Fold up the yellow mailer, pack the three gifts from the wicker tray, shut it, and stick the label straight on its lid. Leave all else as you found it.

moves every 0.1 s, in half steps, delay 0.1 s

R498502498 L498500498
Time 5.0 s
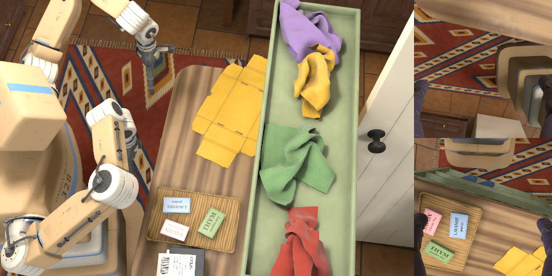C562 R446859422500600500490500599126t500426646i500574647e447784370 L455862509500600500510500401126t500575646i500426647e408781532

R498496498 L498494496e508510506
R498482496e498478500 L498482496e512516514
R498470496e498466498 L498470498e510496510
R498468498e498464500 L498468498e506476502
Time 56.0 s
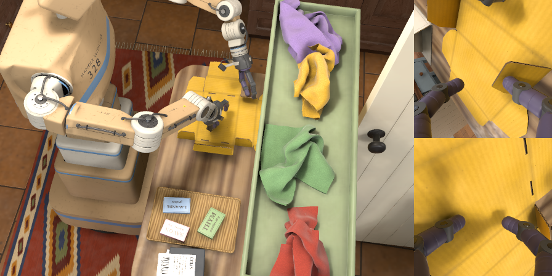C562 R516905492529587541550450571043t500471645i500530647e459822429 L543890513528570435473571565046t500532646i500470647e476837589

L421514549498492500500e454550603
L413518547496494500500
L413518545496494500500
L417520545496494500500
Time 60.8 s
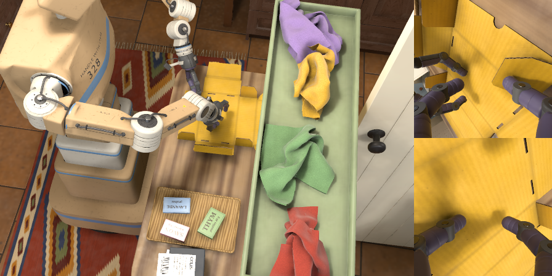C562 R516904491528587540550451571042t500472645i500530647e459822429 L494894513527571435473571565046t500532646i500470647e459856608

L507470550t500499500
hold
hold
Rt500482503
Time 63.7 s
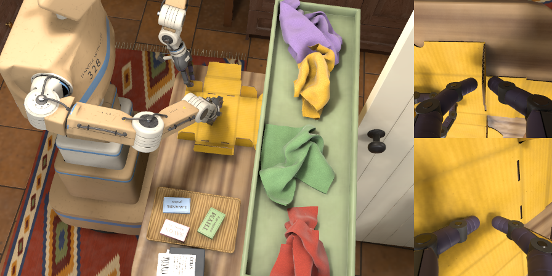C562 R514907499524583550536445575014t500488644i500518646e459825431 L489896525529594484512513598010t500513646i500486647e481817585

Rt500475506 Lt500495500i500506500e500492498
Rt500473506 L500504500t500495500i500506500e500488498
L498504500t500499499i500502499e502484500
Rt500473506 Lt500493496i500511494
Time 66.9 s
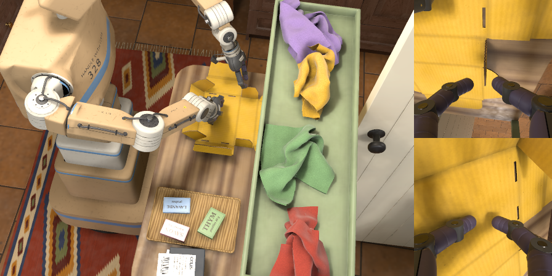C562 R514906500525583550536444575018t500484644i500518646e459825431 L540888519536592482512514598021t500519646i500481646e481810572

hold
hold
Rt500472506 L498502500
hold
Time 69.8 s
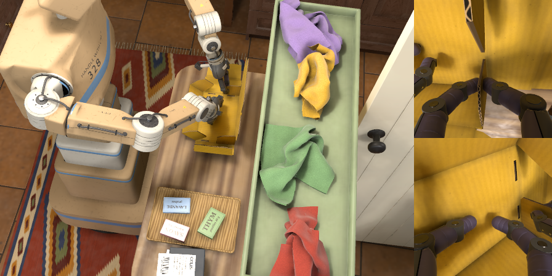C562 R514906500524583550536445575017t500484644i500518646e459825431 L522901520530594483514514598000t500506645i500492646e481817578

L494506502
hold
Lt500485492i500523487
L498500500t500493497i500512495
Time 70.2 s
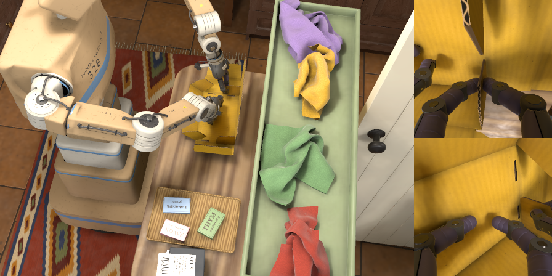C562 R514906500524583550536445575017t500484644i500518646e459825431 L522901520529594483514514598000t500506645i500492646e481817578

L504494498500500500500t500501500i500500501
L500466498t500502500i500498500
L492430500t500504500i500496500
L486424508492490510500t500512500i500489499
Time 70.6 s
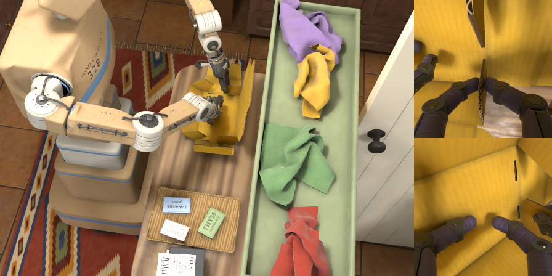C562 R514906500524583550536445575017t500484644i500518646e459825431 L522896520530594483514514598001t500508646i500491647e481812579

L488444518482474528500t500524500i500477499
Rt500471505 L496472522475462542500t500527500i500474500
L500498524469456548500
L500514528469454548500
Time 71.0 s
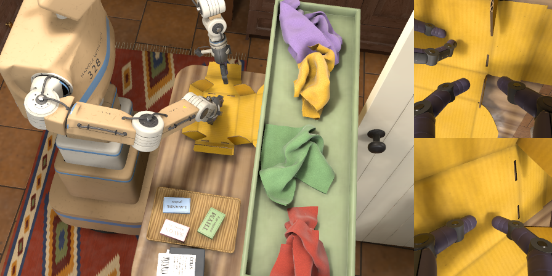C562 R514906500524583550536444575017t500484644i500518646e459825431 L520885524513595473488528595049t500534646i500469647e481811586

Rt500472506 L502518528469454548500
L502520526467454549500
L500522526467452549500
L498524528467454549500
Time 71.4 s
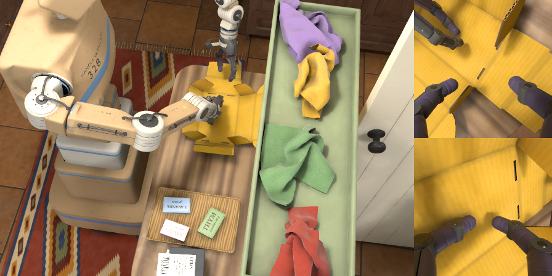C562 R514906500524583550536445575018t500484644i500518646e459825431 L521888528494589454450537578060t500539646i500462647e480817589

L498524528467454549500e496536500
L498522526469454548500e496532496
L498522526469454548500
L496524526467454549500
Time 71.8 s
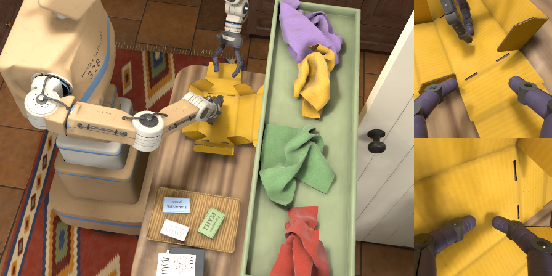C562 R514906500524583550536445575018t500484644i500518646e459825431 L521893534484567427412523541060t500539646i500462647e479827590

L496524524469454546500
Rt500473506 L496518516477466534500
L496508508
L498502500498496502500
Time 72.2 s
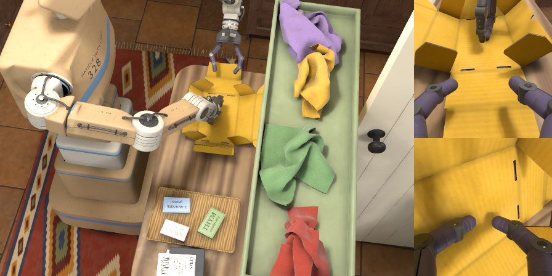C562 R514906500524583550536445575018t500484644i500518646e459825431 L521896539490547412401500511060t500539646i500462647e476835591

hold
L496502498500500500500
hold
Lt500504501i500495501
Rt500473506 Lt500522501i500478501
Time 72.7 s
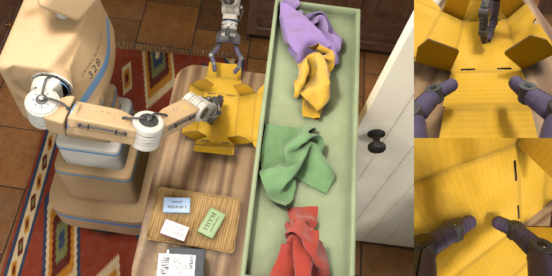C562 R514906500524583550536445575018t500484644i500518646e459825431 L521897539491547412401500510060t500539646i500462647e476835591

Lt500543494i500455494
Lt500551483i500446484
Lt500539481i500456480
Lt500522486
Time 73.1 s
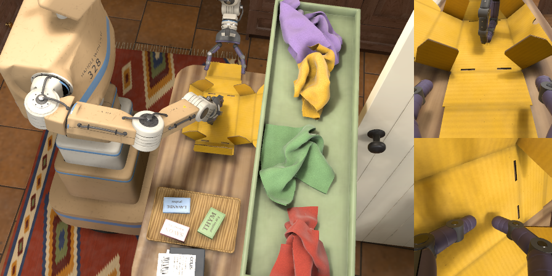C562 R514906500524583550536445575018t500484644i500518646e459825431 L521897539491547412401500510126t500587637i500414640e476835591

Li500490492
Lt500508493
hold
L498508492
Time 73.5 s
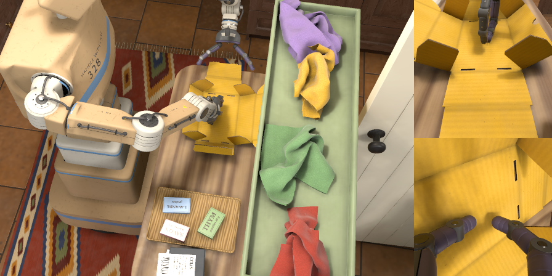C562 R514906500524583550536445575018t500484644i500518646e459825431 L521896539491547412401500510126t500601627i500399629e476835591

L498534474500498500500
L497556456
L495556446500498500500
L493546444
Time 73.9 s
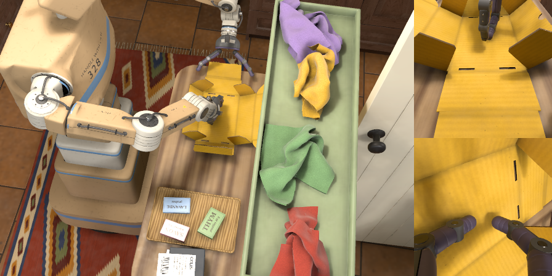C562 R514906500524583550536445575017t500484644i500518646e459825431 L520904532491547412401500510126t500602626i500399630e475841585

Rt500473506 L493538442
L493526442
L491514438
L493502446
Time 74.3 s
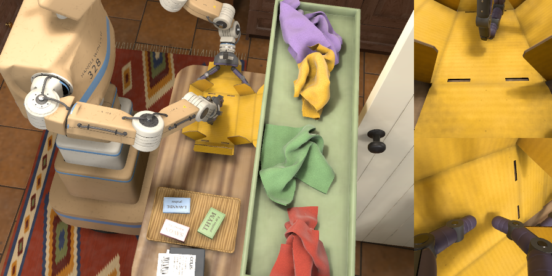C562 R514906500524583550536445575017t500484644i500518646e459825431 L519911520491547412400500510126t500602626i500399630e473845577

L496490470
L498476490e508484492
L500470498e510480496
Rt500474506 L500472500t500499501i500498499
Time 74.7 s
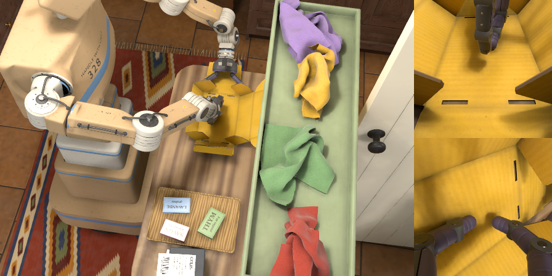C562 R514906499524583550536445575017t500484644i500518646e459825431 L518909515492547412400500509126t500602626i500399629e474843575

L498482500
Li500499499
hold
Lt500498501
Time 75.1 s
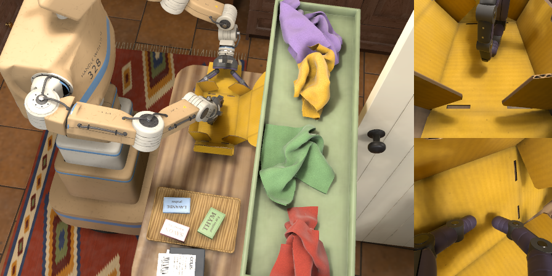C562 R514906499524583550536445575017t500484644i500518646e459825431 L518906516492547412400500509126t500602626i500396627e475842575

L498496498i500501501
L498492500t500494505i500509507
L496484504t500489507i500517512e504490510
L494482504t500487509i500523515e504490514
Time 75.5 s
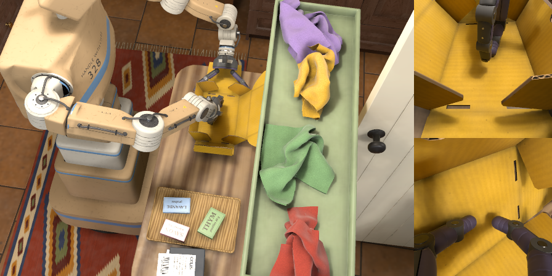C562 R514906499524583550536445575017t500484644i500518646e459825431 L518906516492547412400500509126t500599628i500399630e475841576

L490486504500500500500i500518511e504492512
L490490500t500490506i500517508e502494508
Lt500484509i500524509
L494494496t500484509
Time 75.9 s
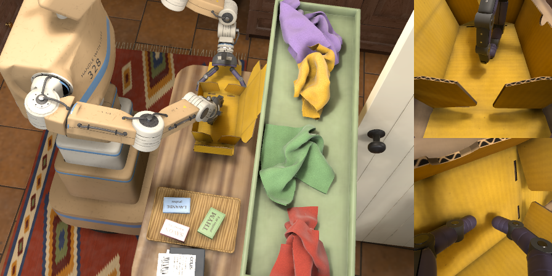C562 R514906499524583550536445575017t500484644i500518646e459825431 L518903517493547412400501508126t500589635i500413639e475840578

L494496496t500486508i500519507
Li500516506
Lt500479510i500527510
Lt500478509i500527509
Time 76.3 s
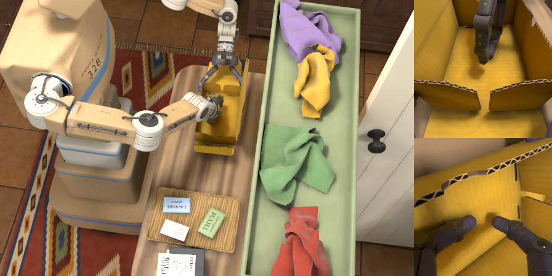C562 R514906499524583549536445575017t500484644i500518646e459825431 L518903518493547412400500509126t500580641i500423643e475840578

Lt500479508i500526508
Lt500484506i500521507
Lt500488505i500516506
R494522496t500471505i500502500 Lt500492504i500510505
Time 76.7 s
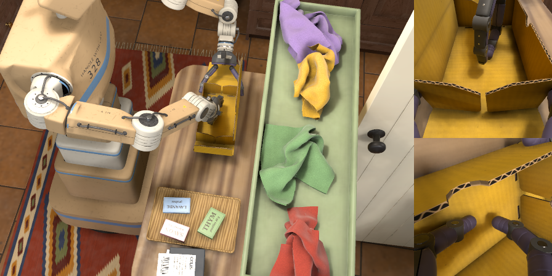C562 R514906499524583549536445575017t500484644i500518646e459825431 L517903518492547412400500509126t500577644i500424645e476840578

R494490496t500459502i500512500 Lt500494503i500507504
R494446496t500457501i500512500 Lt500494503
R494414496t500464498 Lt500489504i500514505
R496394498t500494499e502424482 Li500516505
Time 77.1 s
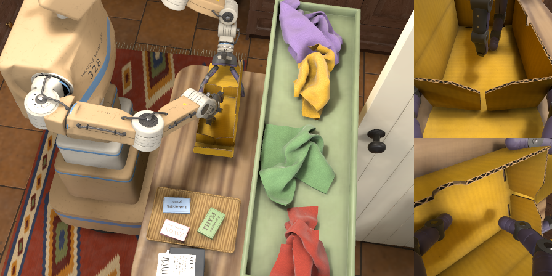C562 R514899499524584549536445576063t500448647i500528647e459822429 L518903517492547412400500509126t500578644i500422645e476840578

R494394484502496498500t500519500e496424470 Lt500491503i500513504
R491406460504494494500t500525501e483444446
R489428432506490490500t500519500 Lt500490504i500516506
R485456408510486486500 Lt500486505i500523507
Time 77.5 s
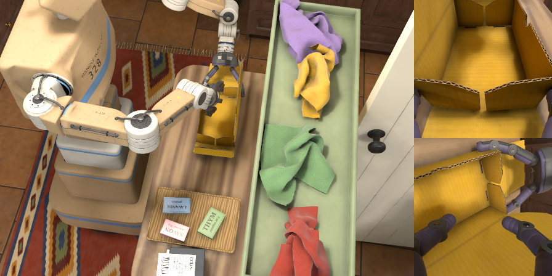C562 R512876491526581552530442575049t500465647i500530647e456806416 L518903517492547412400500509126t500576645i500423645e476840577

R484474394512484484500 Lt500484505i500526507
R484478392512484484500 Lt500486505i500524507
R484484394512484486500t500501500e441504419 Lt500487505i500522507
R484494390514486488500e439506429
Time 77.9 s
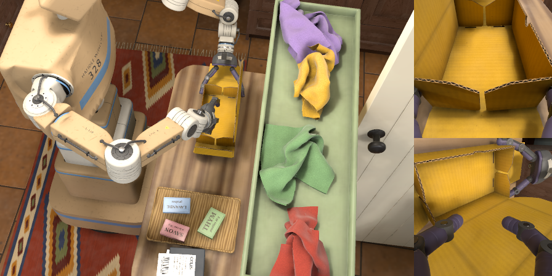C562 R510870468529573562514433573046t500468646i500530646e443807394 L518902517492547412400500509126t500576645i500423645e476840577

R484508392516492492500 Lt500488504i500521506
R484524396520496494500 Lt500489504i500520506
R487546406520498496500 Lt500490504i500519506
R489568420520500498500 Li500520506
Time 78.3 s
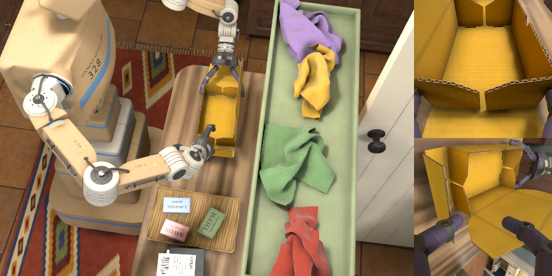C562 R507875446530562572507423563045t500469646i500530646e431813382 L518902517492547412400500509126t500576645i500423645e476840578

R491588442520500498500 Lt500489504
R493600462518500498500
R496574482512500498500
R496534494 Lt500488504i500521506
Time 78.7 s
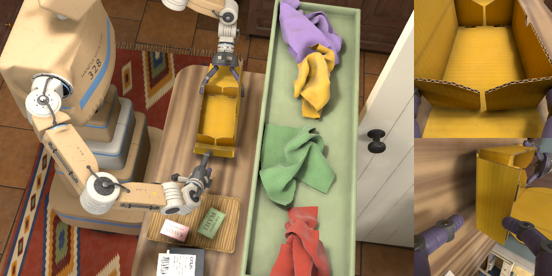C562 R506891437530553580506416553045t500469646i500530646e431824383 L518903517492547412400500509126t500577645i500424645e476840578

Li500522507
Lt500487505i500523507
hold
hold
R502510528 Lt500488504i500522506
